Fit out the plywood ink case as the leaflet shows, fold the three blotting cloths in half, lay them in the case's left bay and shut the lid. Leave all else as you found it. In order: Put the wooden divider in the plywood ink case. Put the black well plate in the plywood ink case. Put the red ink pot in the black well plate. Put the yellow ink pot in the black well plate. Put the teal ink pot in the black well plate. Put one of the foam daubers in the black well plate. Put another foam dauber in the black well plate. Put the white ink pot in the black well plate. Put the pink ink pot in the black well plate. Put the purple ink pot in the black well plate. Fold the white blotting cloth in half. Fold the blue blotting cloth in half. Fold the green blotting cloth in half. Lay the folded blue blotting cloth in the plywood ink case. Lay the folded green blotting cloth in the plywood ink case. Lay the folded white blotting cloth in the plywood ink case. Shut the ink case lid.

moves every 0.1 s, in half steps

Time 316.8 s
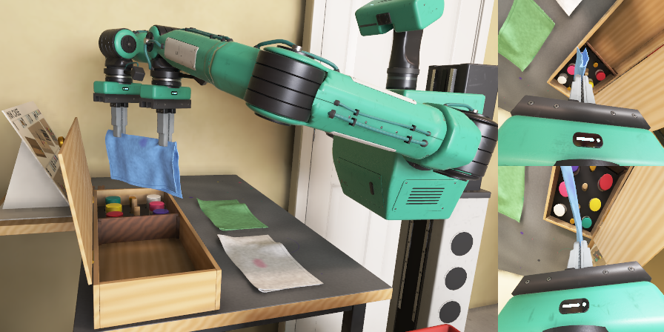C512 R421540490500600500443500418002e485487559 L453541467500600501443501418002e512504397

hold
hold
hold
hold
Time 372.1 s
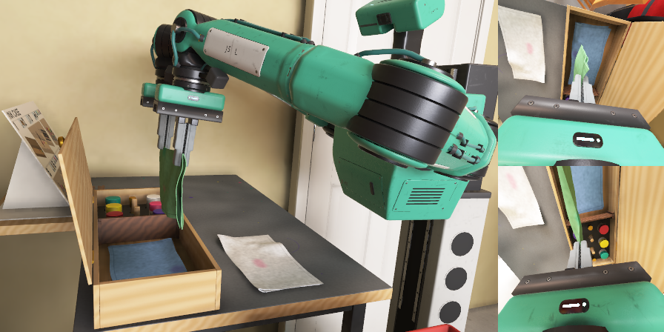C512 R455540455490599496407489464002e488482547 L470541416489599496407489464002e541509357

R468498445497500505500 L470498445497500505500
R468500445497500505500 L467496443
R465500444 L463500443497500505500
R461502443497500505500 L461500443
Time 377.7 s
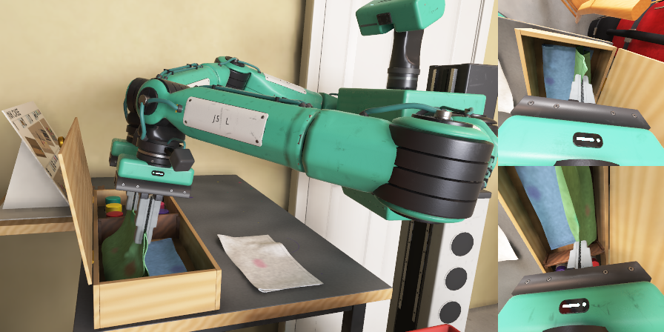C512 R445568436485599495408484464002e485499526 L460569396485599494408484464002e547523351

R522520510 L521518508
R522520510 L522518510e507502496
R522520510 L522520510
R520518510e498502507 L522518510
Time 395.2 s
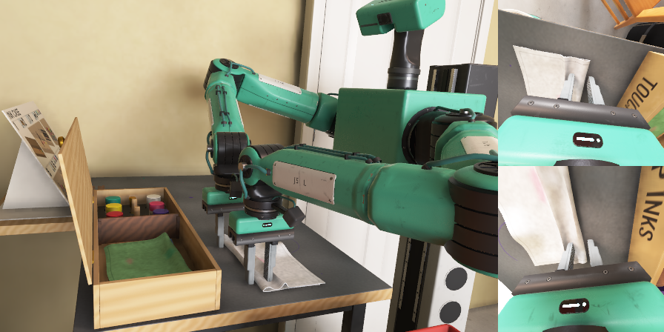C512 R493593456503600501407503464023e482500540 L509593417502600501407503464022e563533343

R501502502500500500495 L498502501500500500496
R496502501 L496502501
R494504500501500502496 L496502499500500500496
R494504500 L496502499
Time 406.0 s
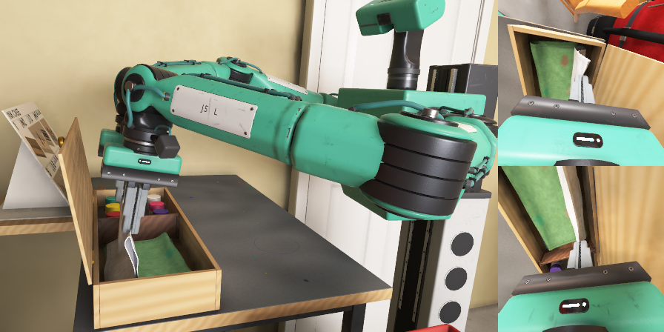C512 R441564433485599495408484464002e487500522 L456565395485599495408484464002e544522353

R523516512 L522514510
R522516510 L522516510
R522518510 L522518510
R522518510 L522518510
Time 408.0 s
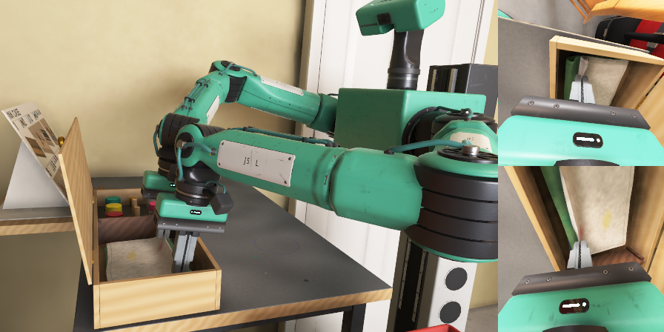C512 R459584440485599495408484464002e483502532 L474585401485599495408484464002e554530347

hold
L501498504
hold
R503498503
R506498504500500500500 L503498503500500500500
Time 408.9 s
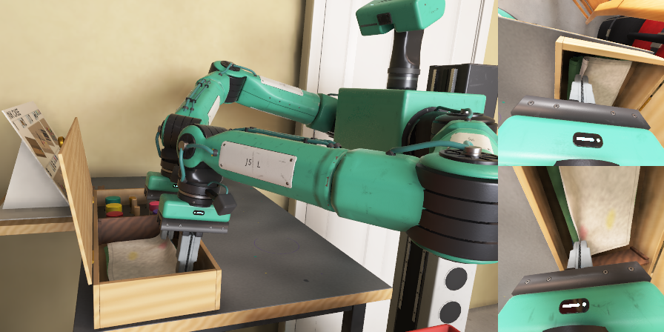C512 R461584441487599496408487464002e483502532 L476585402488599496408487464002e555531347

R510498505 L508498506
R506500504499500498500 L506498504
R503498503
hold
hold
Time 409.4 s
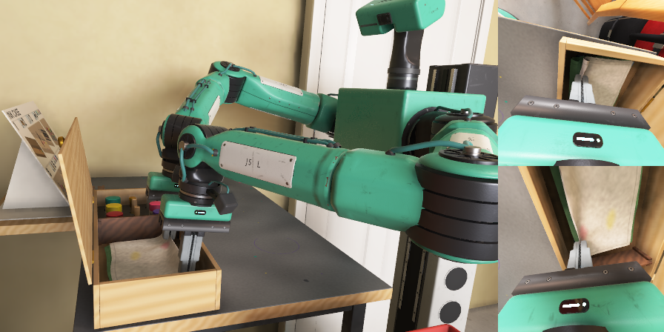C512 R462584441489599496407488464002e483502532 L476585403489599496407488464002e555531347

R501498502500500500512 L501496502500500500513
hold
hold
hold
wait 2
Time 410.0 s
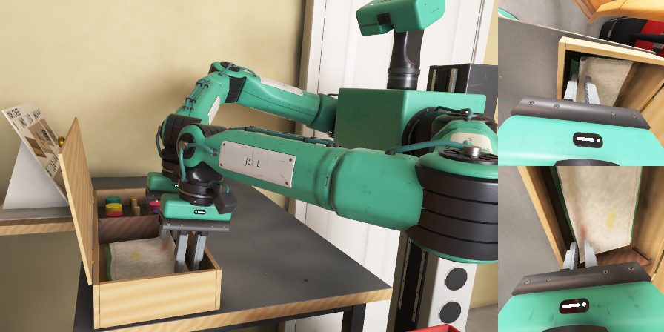C512 R462584441489599496407488464014e483503532 L476585403489599496407488464015e555530347

R506494504501498496500 L505496503501500496500
R508492506503498491500 L509492503503500491500
R510490505507500483500 L510488505505500484500
R512486505508500479500 L513486506506500481500e482490510
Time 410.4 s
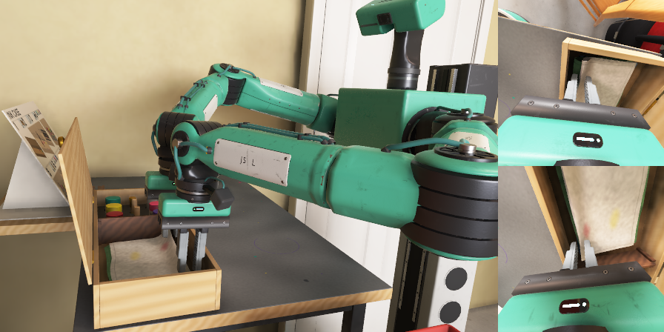C512 R463583442498600499407498463014e482504532 L478583403497600499407497464015e553530347

R509476503 L510478505504500486500
R504468505 L507470502
R503464503e506482498 L503464503
R501464504500500500503e505482496 L501464502500500500503
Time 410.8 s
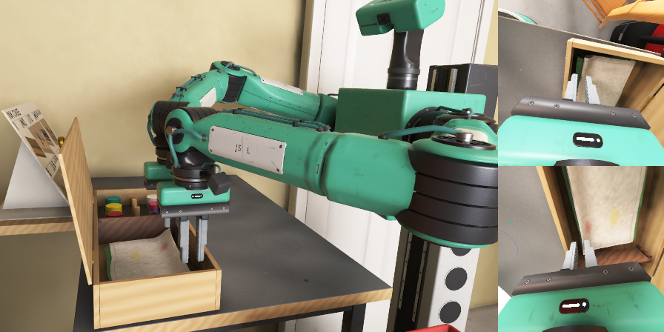C512 R464577442501600500407501463015e483502532 L479577403501600500407501464015e552527348

R501464502 L501464502
R498464501 L499464503
R498466501 L499464503499500503500
R501466502501500502503 L501464502
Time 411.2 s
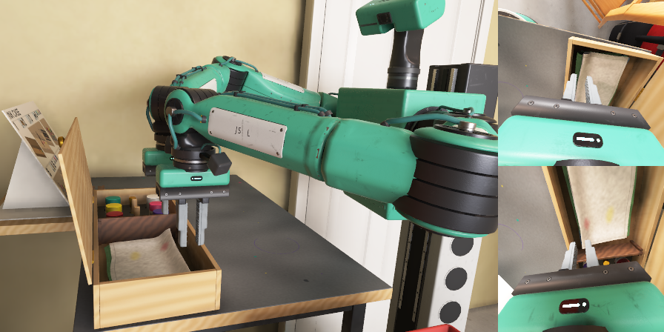C512 R463570442501600501407501463020e484499532 L478570403501600500407501464018e552525348

R501464502 L501464502
R501464502498500501500 L500464500500500500504
R499464503 L498464501
R499466503500500500503 L499466503498500501505
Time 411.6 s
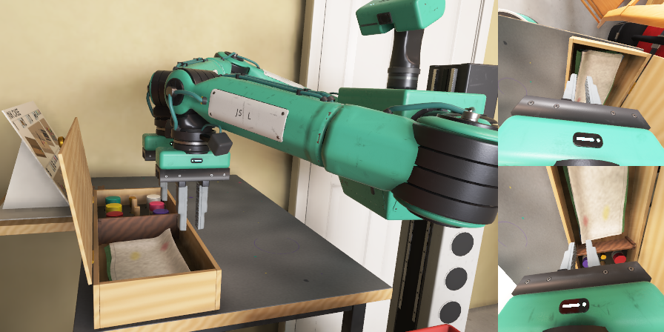C512 R463563442501600500407501463023e485496532 L478563403501600500407501464018e551522348

R501470502501500502500e508484493 L501470502
R503474501 L501474502501500502506
R503480501 L503480501
R501486502 L501486502e495492504
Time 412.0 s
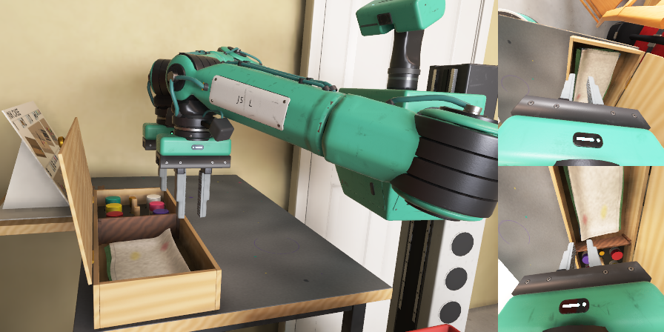C512 R463558442500600500407500463023e486493532 L478559403500600500407500464024e551520349

Le495492504
L501496502
hold
hold
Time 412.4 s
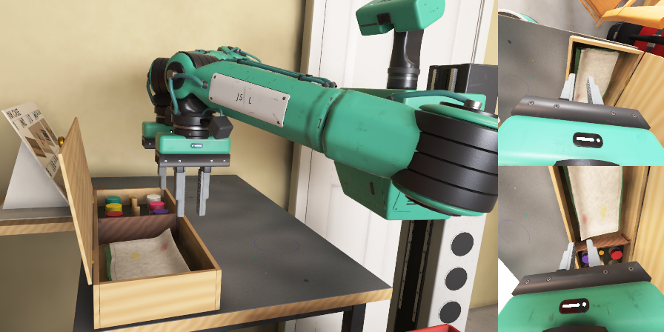C512 R463558442500600500407500463023e486492532 L478558403500600500407500464024e551519349

R503496510498496501504 L500490506498494501500
R504494520500492500510 L495482510500488500503
R506490532501486502500 L488472516501482502500
R508488539501482502507 L485464518501476502500
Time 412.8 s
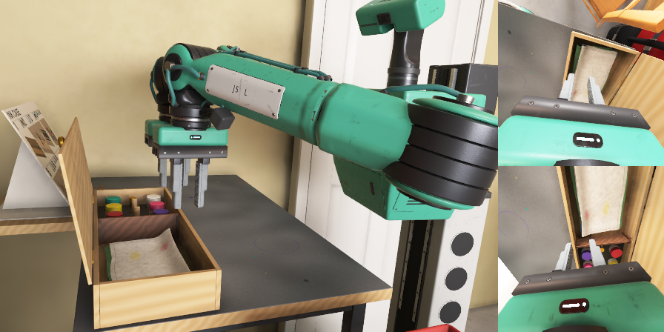C512 R463557446499600500410499456040e485491536 L476554405499600500411499455027e549518350

R511488547501478502500 L483458520503472501500
R510488551502476499507 L481454521503470501500
R510488551502476499500 L480452521501468504500
R510486551501476502507e498492545 L480452521501468504504
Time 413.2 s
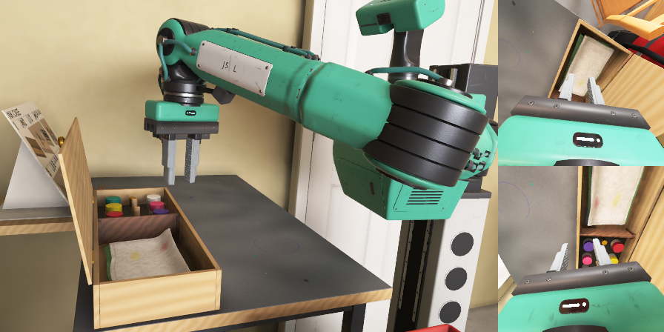C512 R465555456499600501419499442054e484490546 L471545408497600501423499436027e545514353

R510486551501476502500e500490546 L480452521503468503500
R510486551503476501508e500494544 L480452523503468501504
R511488553502476499500e500498546 L480450523503468501500
R512488555502474499507 L476450524503468503500
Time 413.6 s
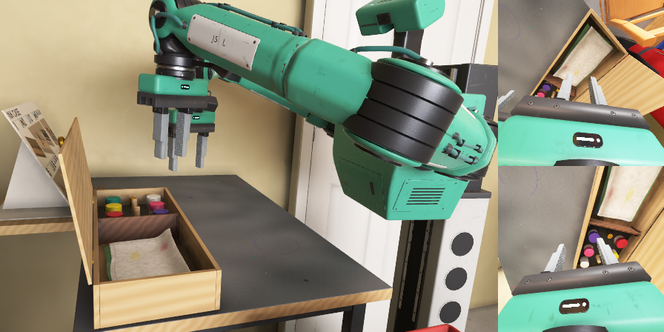C512 R467552467497600502431499428069e484487556 L466535413496600502440499420032e540509358

R512488557503474501500 L472454524501468504500e476468529
R512486555503476501507 L469456522501468502503e477458533
R511488553501476502500 L466462524501468502500e476464535
R510490551500476500506 L461468523503468503500e470476537
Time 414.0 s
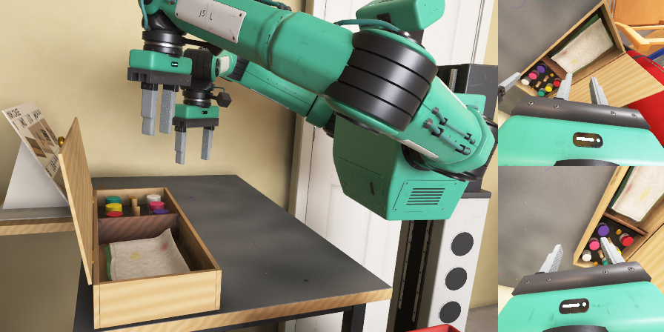C512 R469550478496600502445499416082e485487568 L459527417494600502461499408035e535501364

R510492549502476499500 L456474520501468504500
R511494547503476501506 L451478518501468504503
R510494543501478502500 L447486519499468504500
R510494543501478502505 L444490520499466504500
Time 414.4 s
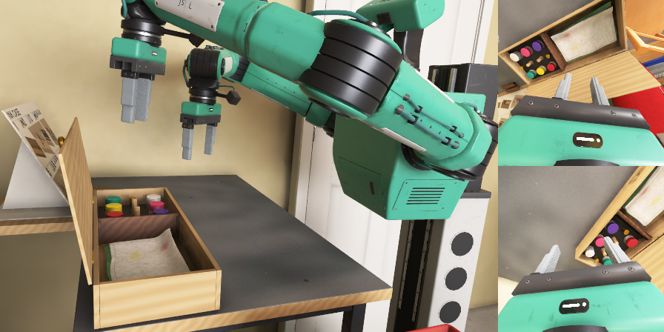C512 R471549487494600502460499408093e487487578 L448523421491600501484499401038e529498373

R510496545501478502500 L437496520499468503500
R511498547501478502506 L431498520501468502503
R509496548500478500500 L427500521501468504500
R508496546502478499506 L426498520499468504500e459492581
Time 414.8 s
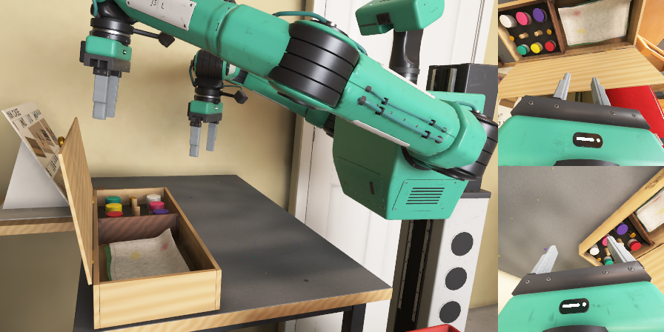C512 R472548497493600501476499403105e489489588 L433523425490599499508500400041e520497386

R510496545503478501500e515504541 L426498520499468504500e458490591
R512496544501478502503 L428496519499468504500e458494604
R511496541501480502500 L438500518499472504500e463500600
R507496534501484502500 L450500514499478504503
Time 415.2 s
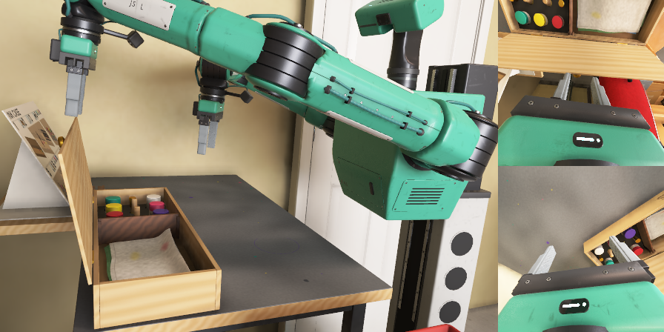C512 R474548506492600500491500400108e492490597 L418523429488599496529500404042e512495405

R505498523500488500500 L463500508499484503500
R506498513500492500500 L476500504499488503500
R504498507 L490500503
hold
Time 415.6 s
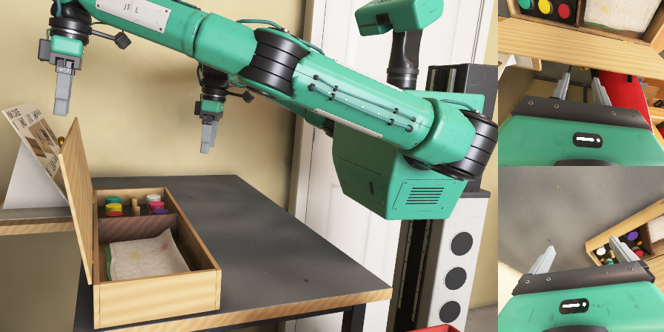C512 R474548509492600500496499400108e494491601 L413523430488599495536500407044e509495418

L505498496
R503498497
hold
hold
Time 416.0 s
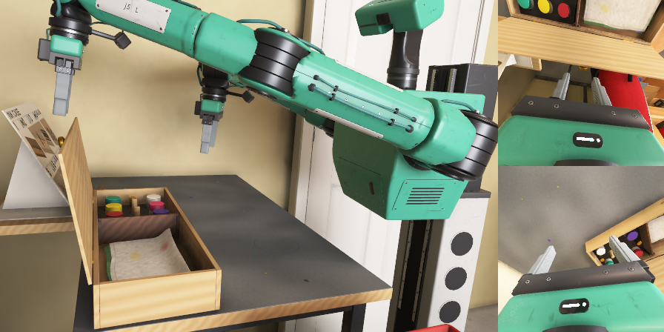C512 R474548509492600500496499400108e494491601 L413523430488599495536500407044e509495418

hold
R503498497 L508500498
R503498495 L509500495
hold
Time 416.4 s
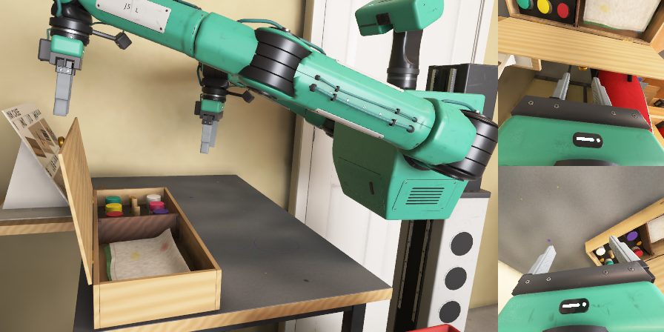C512 R474548508492600500496499400108e494491600 L414523429488599495536500407044e509495417

hold
hold
L506504500
L506510498500500500497
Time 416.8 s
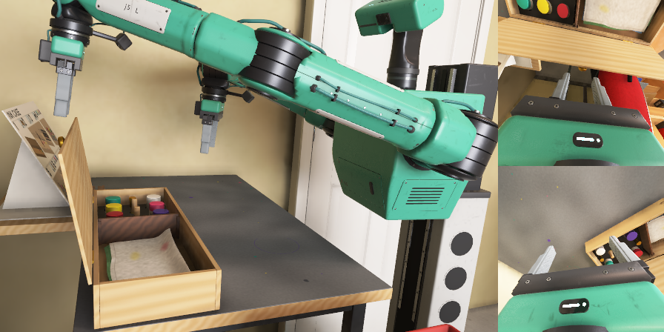C512 R474548508492600500496499400108e494491600 L414524429488599495536500407044e509495416

L505518496
L503522497
L503526497
L504528499502500499500
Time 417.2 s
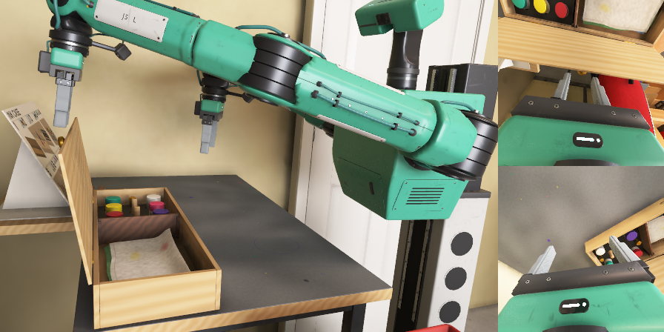C512 R474548508492600500496499400108e494491600 L414529429488599495536500407041e509497413

L503530497
L503530497500500500497
L503526497500500500500
L504522499
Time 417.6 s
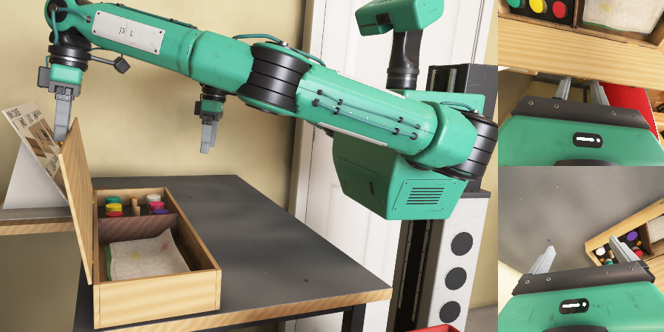C512 R474548508492600500496499400108e494491600 L413535429488599495536500407038e509501410

L502514499
L502508499
hold
L504500499
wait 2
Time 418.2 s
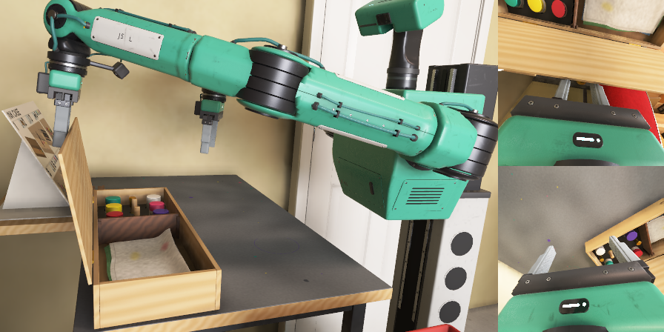C512 R474548508492600500496499400108e494491600 L413537428488599495536500407038e508502410

hold
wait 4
L504502499500500500497
L504504499
L504504499502500499497
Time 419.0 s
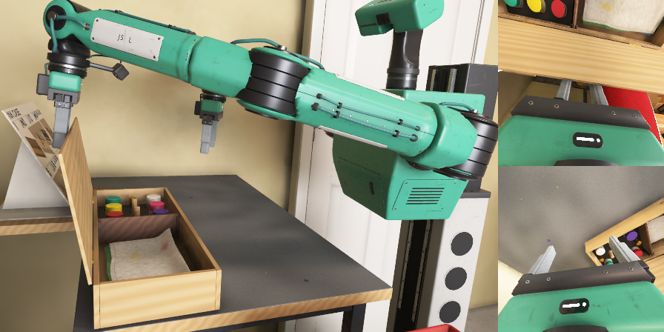C512 R474548508492600500496499400108e494491600 L413538428488599496536500407032e508503410

hold
L504498499500500500497
L504498499
L504498499500500500497
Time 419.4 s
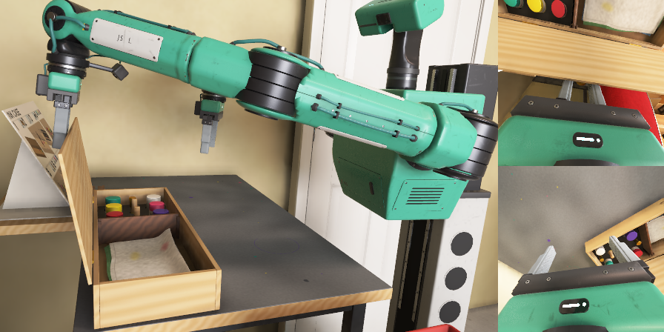C512 R474548508492600500496499400108e494491600 L413538428489599496536500407026e508503410

hold
L504498499500500500497
hold
L504498501500500500497
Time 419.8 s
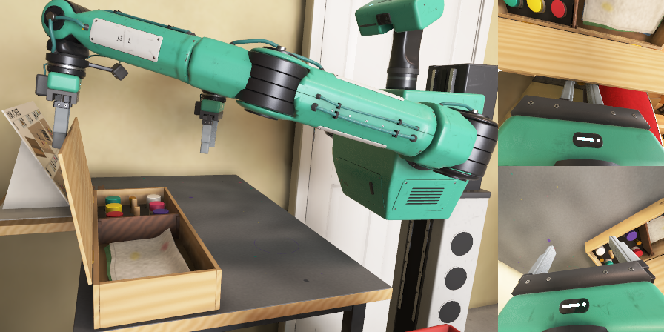C512 R474548508492600500496499400108e494491600 L413538428489599496536500407021e508503410

hold
L504498501500500500497
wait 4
L511498501
L518496503
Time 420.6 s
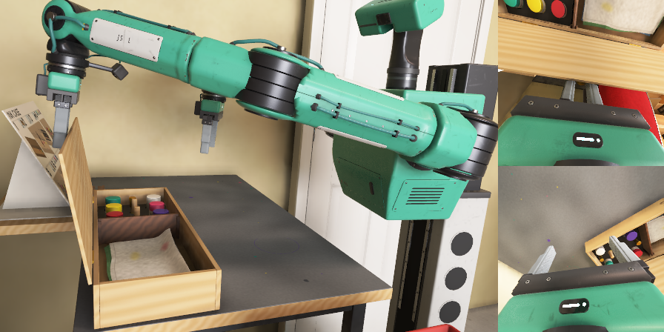C512 R474548508492600500496499400108e494491600 L413538428489599496536500407021e508503409

L525494507e511494475
L530494509499500503500
L535494510
L537494511499500504500
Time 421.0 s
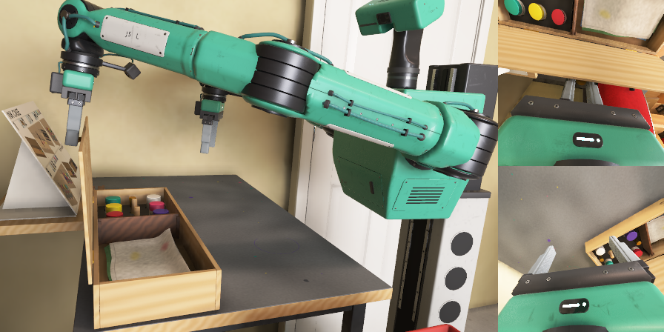C512 R474548508492600500496499400108e494491600 L419536430487599495536500407021e511501401

L537494511498500507500
L537496511495500510500
L537496511495500512500
L537498511495500512500
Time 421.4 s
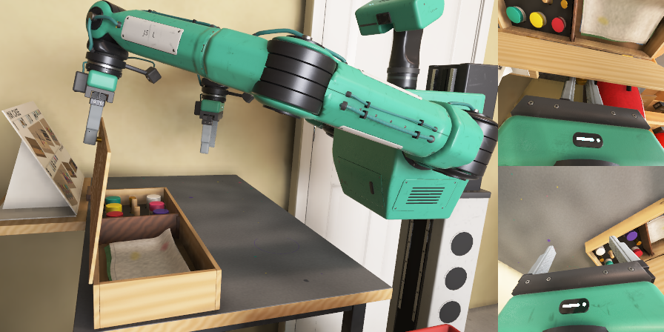C512 R474548508492600500496499400108e494491600 L426536433480598492536500407021e516501392

L537500509495500512500
L537500509495500512500e521496468
L537502509495500512500e519494473
L537502509495500512500
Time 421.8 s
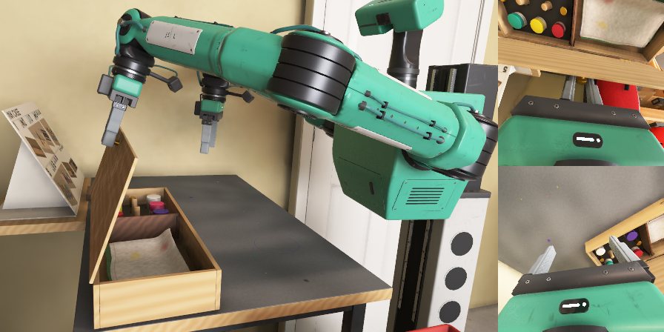C512 R474548508492600500496499400108e494491600 L433537436471595489536500407021e520500384

L537504509495500512500
L537506509495500512500
L534506508495500512500
L534508508495500512500
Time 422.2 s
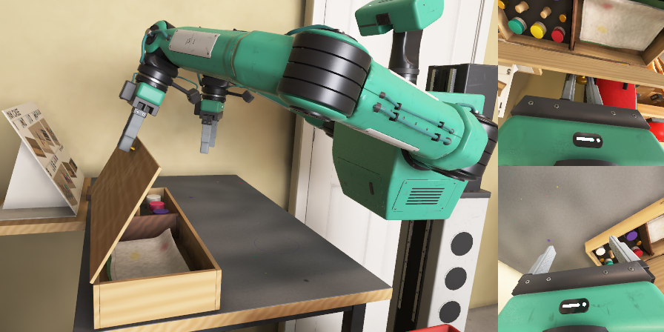C512 R474548508492600500496499400108e494491600 L439539439463592486536500407021e523500379

L534510508495500512500
L534510508495500512500
L533512506494500513500
L533512506494500513500e509498489
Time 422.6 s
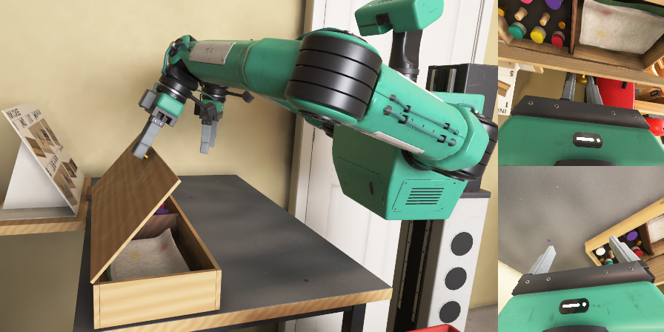C512 R474548508492600500496499400108e494491600 L446543441455587483536500407021e526501376

L532514507494500513500e508498491
L531514505495500512500
L531518505495500512500
L529518505495500512500
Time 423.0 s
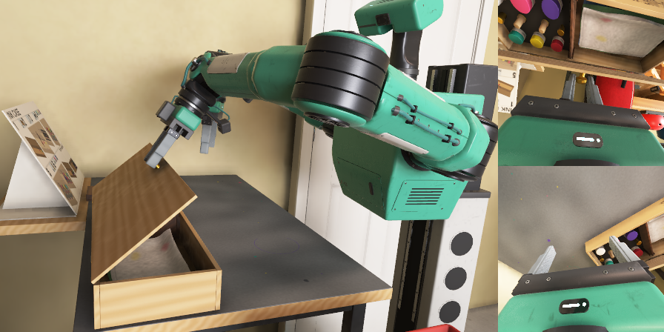C512 R474548508492600500496499400108e494491600 L451547443447582480536500407021e527501373

L529520505494500513500
L527520504494500513500
L527522504494498513500
L527522504495498512500
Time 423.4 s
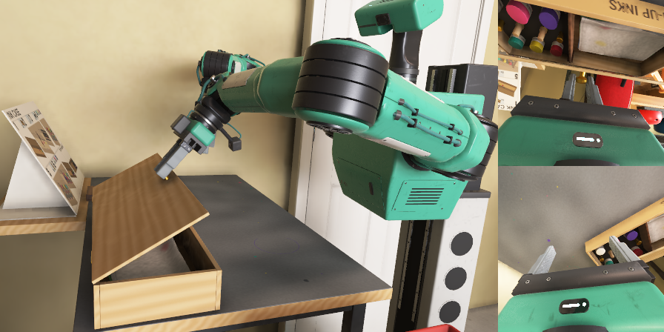C512 R474548508492600500496499400108e494491600 L456553445439576477536500407021e527504373

L524526503495500512500
L524526503494500513500e494510502
L521526501494498513500e492510507
L520526502495498512500e492512507
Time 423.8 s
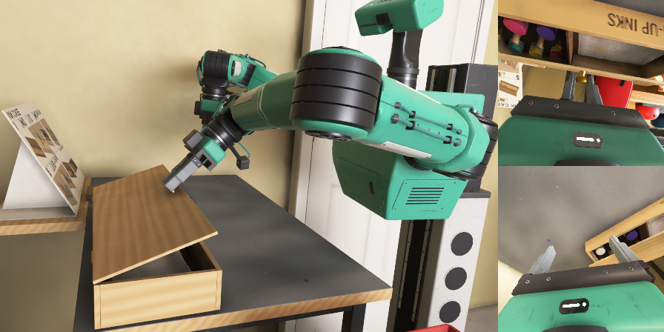C512 R474548508492600500496499400108e494491600 L459559446432569475536500407021e526506373

L517524501495500510500
L515520499494500508500
L512514498496500506500
L510508499497498505500
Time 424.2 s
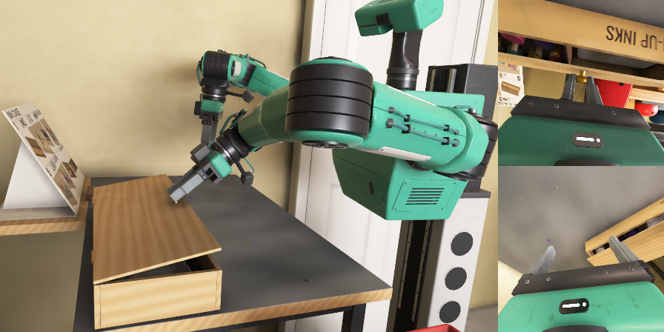C512 R474548508492600500496499400108e494491600 L461564447428563473535500406021e524509374

L508502498
hold
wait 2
L506498498
L506500498
